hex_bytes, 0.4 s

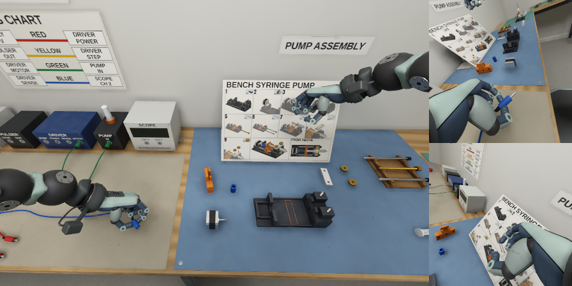R 235 314 406, -40 90 -19, -43 0 90, 12, tips 14 22 90, 15 57 92, 5 37 62, -9 33 55. L -204 492 191, 20 91 -36, -75 -9 -65, 2, tips 15 -28 90, 17 -47 92, 6 -38 52, -8 -36 47. Base. Head 0 45. Camera 569, 0 71 70, 100 0 0

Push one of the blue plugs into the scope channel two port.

7FB7FC7FE800800800D9980080080080080080080080080080080080075775F76491489C4C8FFF800800800800800800800800800800800800800800800800800
